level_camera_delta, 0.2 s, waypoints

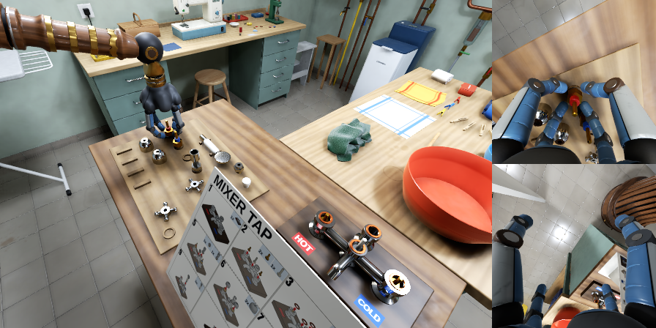R 298 246 -368, 0 100 0, -41 0 91, 195, tips 0 -110 179, 109 0 179, 0 109 179, -109 0 179. L -265 530 684, 0 100 0, 51 0 86, 42, tips 0 31 179, 31 0 178, 0 -31 179, -31 0 179. Base. Camera 569, 3 71 70, 100 -4 0

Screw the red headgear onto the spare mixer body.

R500500500500500500500m500500500 L500500500500498500492t500494499i496500500m500504500r504500500 B500500500
